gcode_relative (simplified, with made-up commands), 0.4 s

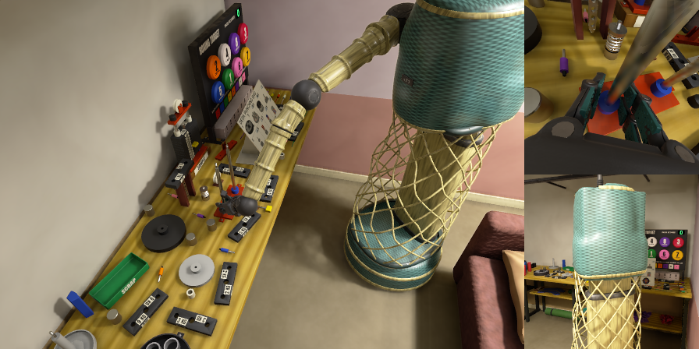R 953 -150 45, 25 -74 -62, -95 -32 0, 33. Base. Camera 1127 887 1194, -24 -68 -69, -92 39 -7

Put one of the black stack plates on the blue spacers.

G91 G1 X-0.2 Y0.5 Z0.0 A0.0 B0.0 C0.0 S42.7
